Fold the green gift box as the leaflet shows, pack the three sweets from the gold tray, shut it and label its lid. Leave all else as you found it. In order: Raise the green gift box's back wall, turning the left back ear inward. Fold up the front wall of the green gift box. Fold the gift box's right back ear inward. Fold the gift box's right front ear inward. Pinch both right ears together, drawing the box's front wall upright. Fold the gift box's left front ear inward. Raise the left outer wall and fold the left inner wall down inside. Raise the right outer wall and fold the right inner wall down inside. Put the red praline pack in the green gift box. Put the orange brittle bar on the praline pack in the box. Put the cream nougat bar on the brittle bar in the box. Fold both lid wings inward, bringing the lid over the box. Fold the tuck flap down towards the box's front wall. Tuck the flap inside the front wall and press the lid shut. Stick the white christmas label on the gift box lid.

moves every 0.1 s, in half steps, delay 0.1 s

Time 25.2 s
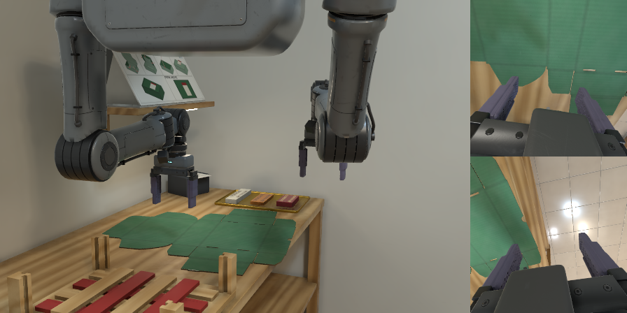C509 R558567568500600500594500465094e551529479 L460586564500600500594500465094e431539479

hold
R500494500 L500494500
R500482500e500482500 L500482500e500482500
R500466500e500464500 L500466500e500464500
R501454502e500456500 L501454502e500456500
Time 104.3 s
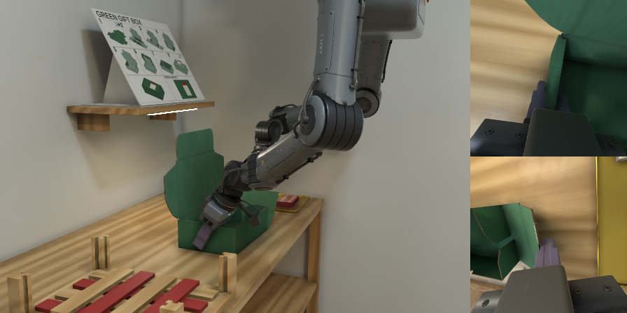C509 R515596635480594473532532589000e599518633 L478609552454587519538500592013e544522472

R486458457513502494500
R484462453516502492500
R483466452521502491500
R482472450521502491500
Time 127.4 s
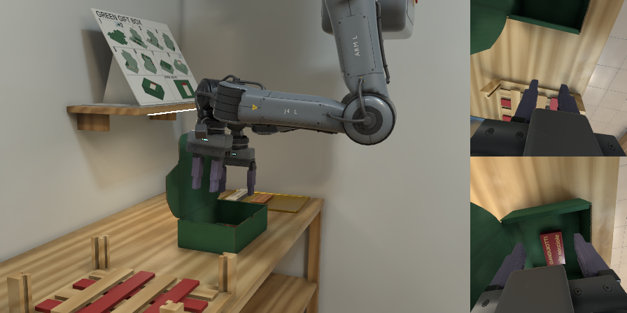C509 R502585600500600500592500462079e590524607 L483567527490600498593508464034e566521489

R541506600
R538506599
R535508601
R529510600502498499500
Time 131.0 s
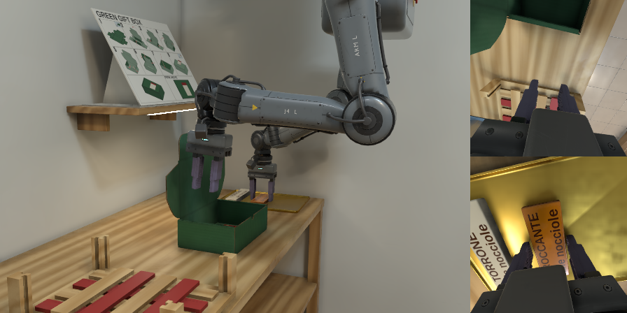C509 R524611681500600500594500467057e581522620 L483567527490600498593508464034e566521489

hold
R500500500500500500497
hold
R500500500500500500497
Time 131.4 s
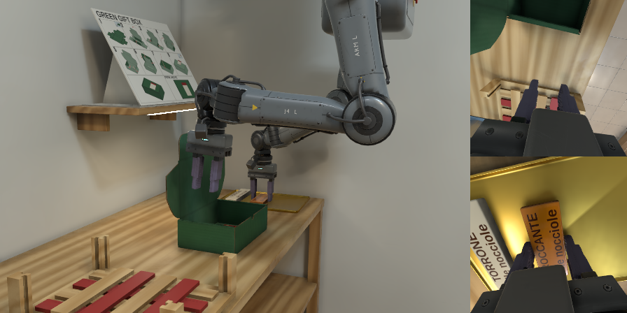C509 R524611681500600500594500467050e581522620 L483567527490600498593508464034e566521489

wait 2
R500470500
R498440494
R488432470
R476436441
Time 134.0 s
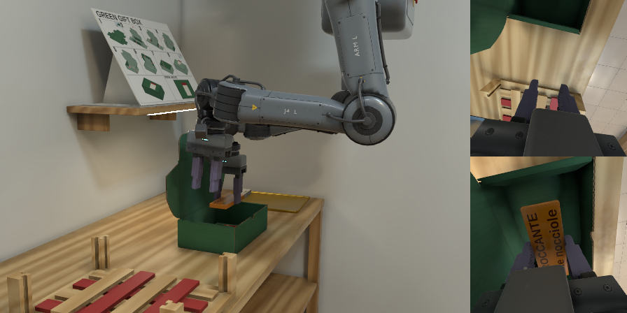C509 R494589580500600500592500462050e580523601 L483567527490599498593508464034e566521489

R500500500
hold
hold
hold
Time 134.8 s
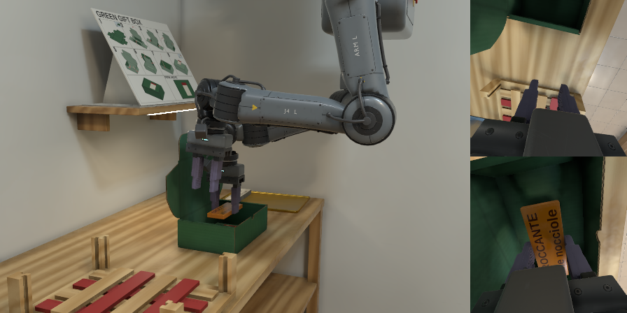C509 R494596579500600500592500462050e579522599 L483567527490600498593508464034e566521489

R500546500
R500532500
R498514501
hold
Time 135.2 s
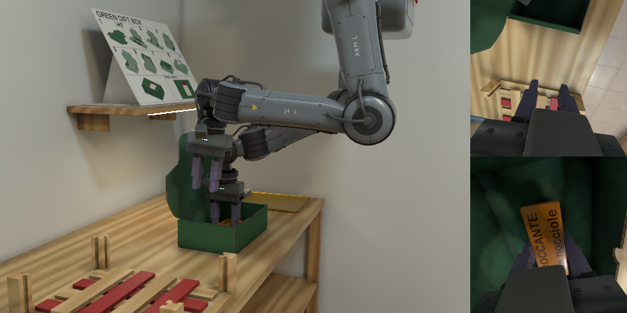C509 R494607579500600500592500462050e577521596 L483567527490600498593508464034e566521489

hold
hold
R500502500500500500519
hold
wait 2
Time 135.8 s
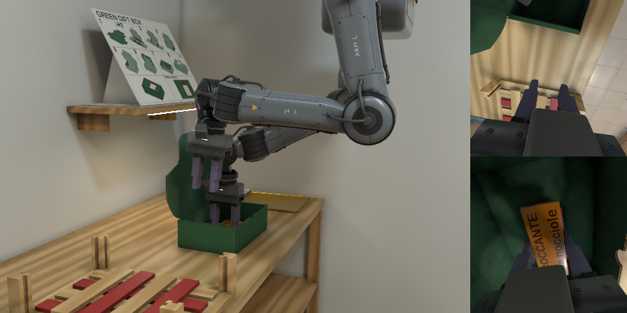C509 R494607579500600500592500462055e576521596 L483567528490600498593508464034e566521489

hold
hold
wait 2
R500480500
R501448502
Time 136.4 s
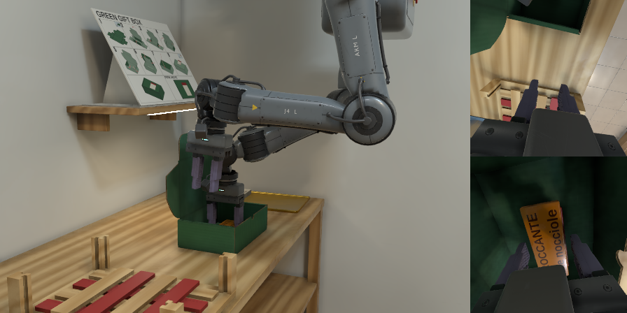C509 R494607579500600500592500462069e576521596 L483567527490600498593508464034e566521489

R501426502
R500416500
R509426518
R522448552
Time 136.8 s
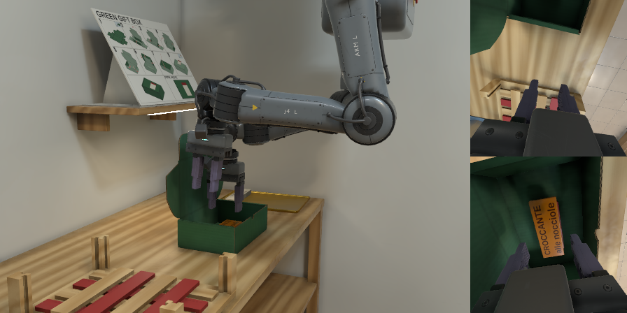C509 R494590579499600500592501462069e579522600 L483567527490600498593508464034e566521489

R536472581
R540492595
R540504595
R540506595
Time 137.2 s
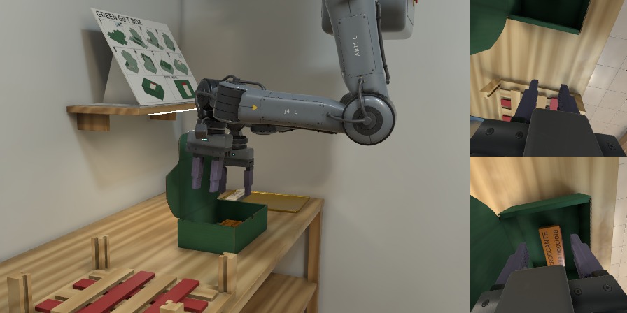C509 R501585597500600499592500462069e589524606 L483567528490600498593508464034e566521489

R539506596
R539506596
R536506596
R530506597502498499500
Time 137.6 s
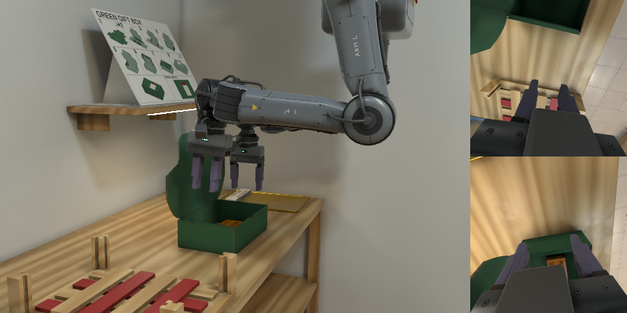C509 R510587619500600499592500462069e598523606 L483567527490600498593508464034e566521489

R524508599
R516510602500498500500
R513510601500498500500
R511510602502496499500
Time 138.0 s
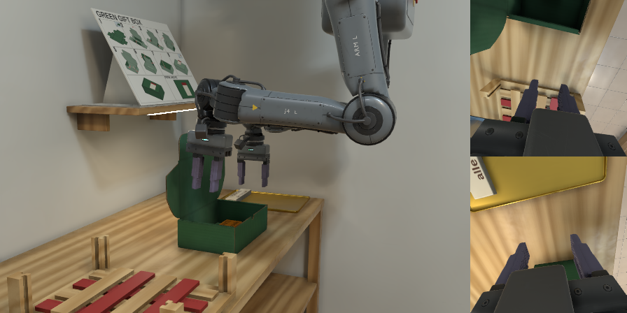C509 R515589641500600499593500463069e597523604 L483567527490600498593508464034e566521489

R512512604
R512510604501498502500
R506514598501498502500
R495524591502498499500
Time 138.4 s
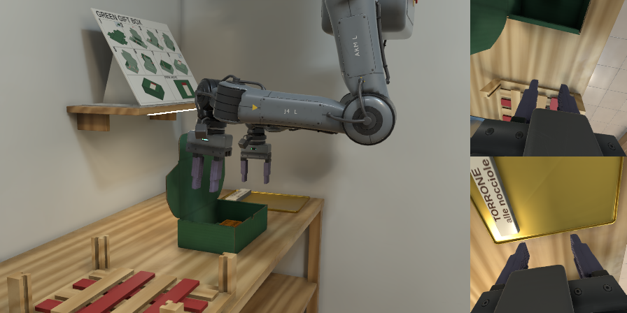C509 R517591664500600499594500465069e589524608 L483567527490600498593508464034e566521489

R477534586
R460544578e439482571
R446544568
R440532558
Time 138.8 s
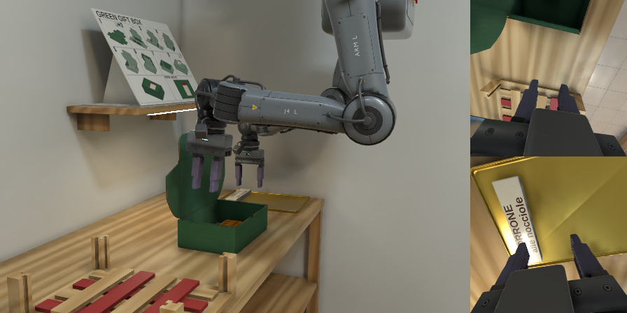C509 R511600682501600500594499466069e577521621 L483567527490599498593508464034e566521489

R450516540
R476506518
hold
hold
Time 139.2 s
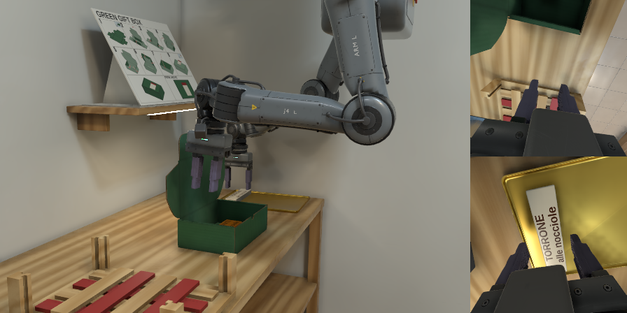C509 R502603689500600500594500466069e564515632 L483567528490599498593508464034e566521489

hold
R505500516
R513500527
R510500522
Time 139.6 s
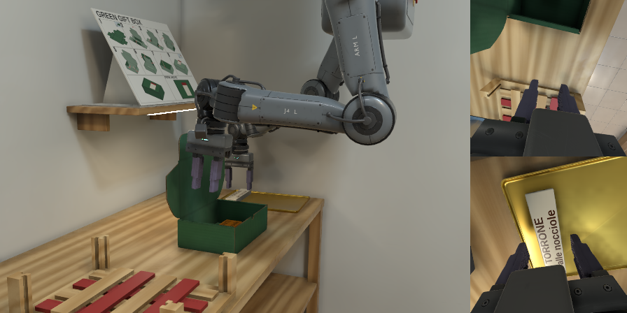C509 R503603691500600500594500466069e564515633 L483567527490600498593508464034e566521489

hold
hold
hold
R501498502
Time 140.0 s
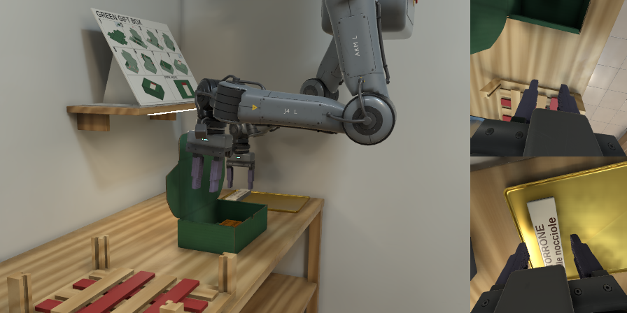C509 R504603693500600500594500466069e564514634 L483567527490600498593508464034e566521489

hold
R497500492
R492500481
R491502479
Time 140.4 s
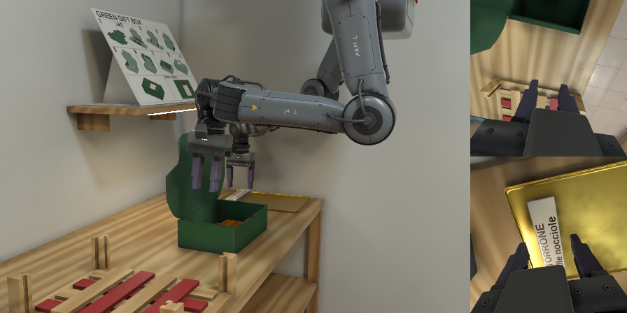C509 R504603692500600500594500466069e564514634 L483567528490600498593508464034e566521489

R495502489
hold
hold
hold
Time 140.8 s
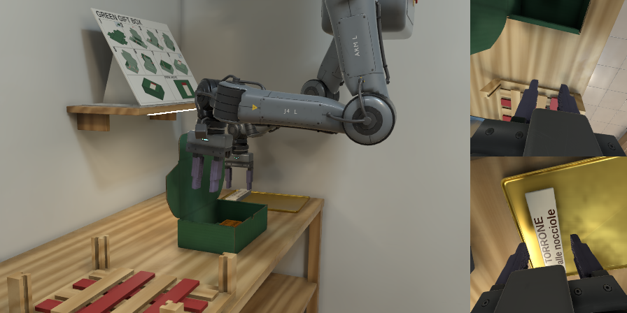C509 R503603690500600500594500466069e564515632 L483567528490600498593508464034e566521489

R499516498500502500497
R502532499500502500496
R502536499
R500532500
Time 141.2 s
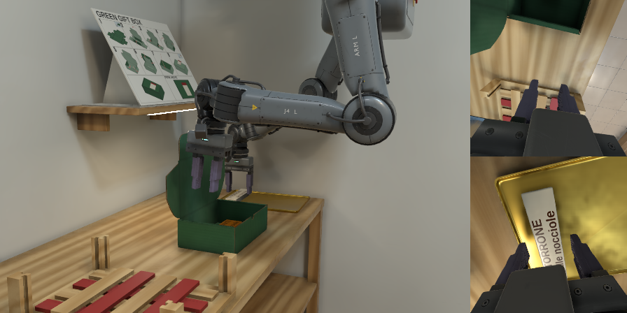C509 R503608690500600500594500465069e563514633 L483567527490600498593508464034e566521489

R498520501500498500497
hold
R501500502500500500497
hold
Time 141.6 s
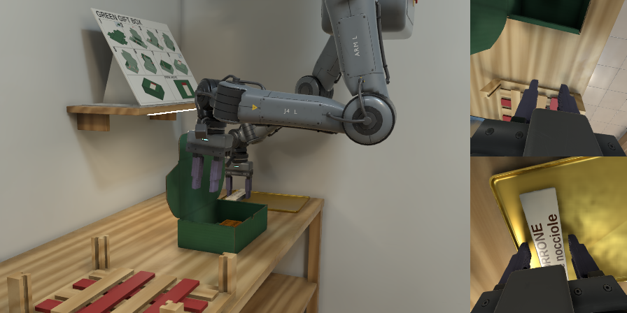C509 R503611690500600500594500466059e560512636 L483567528490600498593508464034e566521489

R502500499500500500497
R500500500
R500500500500500500497
hold
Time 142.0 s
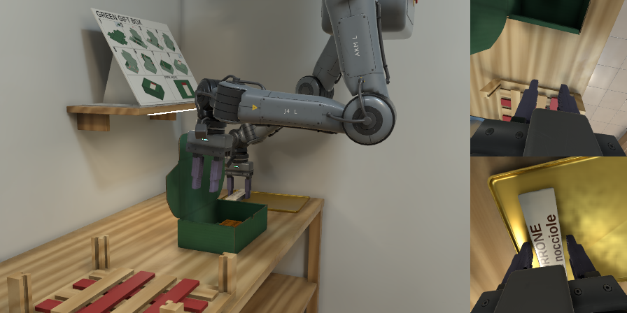C509 R503611690500600500594500466053e561512636 L483567527490600498593508464034e566521489

R500500500500500500497
hold
R500500500500500500497
hold
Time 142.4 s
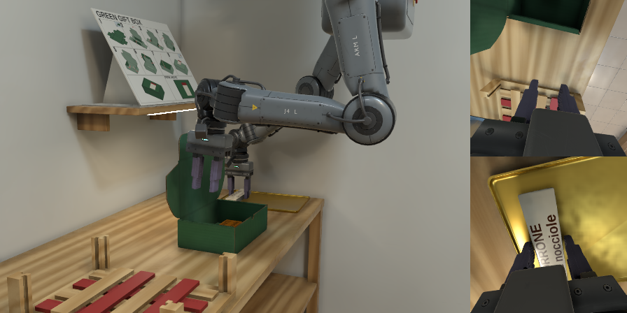C509 R503611690500600500594500466047e561512636 L483567527490600498593508464034e566521489

R500500500500500500497
hold
R500500500500500500497
hold
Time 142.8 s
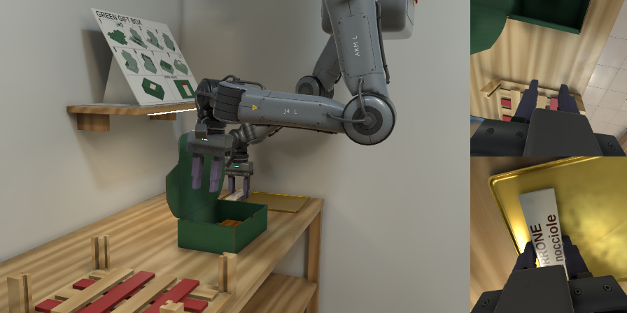C509 R503611690500600500594500466042e561512636 L483567527490600498593508464034e566521489

R500500500500500500497
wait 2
R500470500
R504442495
R529446474
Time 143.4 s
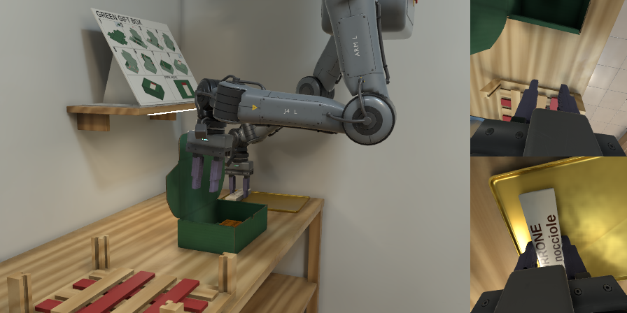C509 R503609690500600500594500466041e562513634 L483567527490600498593508464034e566521489

R556460447
R567458430
R555452426
R533456419500502500500
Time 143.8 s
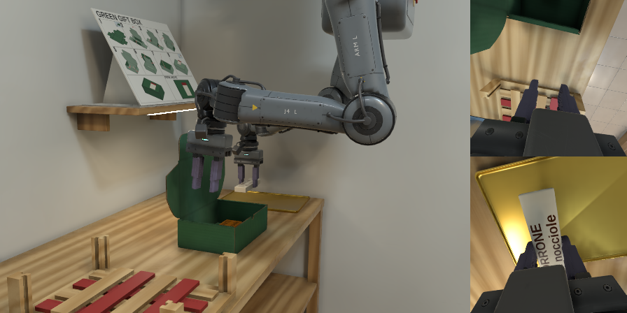C509 R513598680500600500594500466041e577521620 L483567527490600498593508464034e566521489

R515470409
R501480399
R495486396500502500500
R492488396500504500500
